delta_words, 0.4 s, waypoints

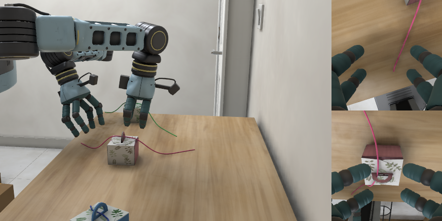R -74 295 885, -16 99 1, -2 0 -100, 33, tips 19 -24 109, 19 25 109, -19 25 110, -19 -25 109. L -214 335 1007, 39 90 -18, -41 0 -91, 58, tips 19 38 131, 19 -37 131, -19 -38 131, -19 37 131. Base. Camera 1237, 0 27 96, 100 -1 0

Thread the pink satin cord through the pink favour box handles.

R left 48 up 30 near 81 cw 2 tipright 4 close 1t500501500i500500500m500500500r500500500 L right 20 up 52 away 67 cw 1 tipleft 1 open 2t500501500i500499500m500498500r500501500 B500500500
